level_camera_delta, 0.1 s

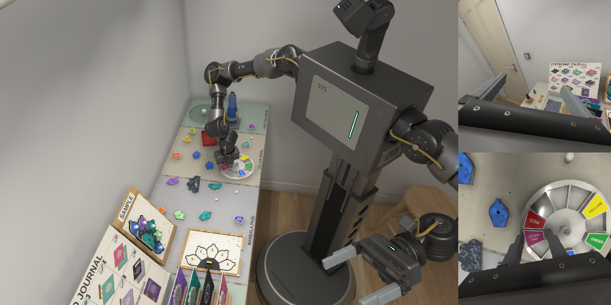R -17 1167 1133, -6 98 17, 93 0 36, 46. L 220 610 292, -92 15 -37, -27 44 86, 110. Base. Camera 1199, 0 69 73, 100 0 0

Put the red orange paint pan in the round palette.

R494483502500501501500 L500500500 B500500500
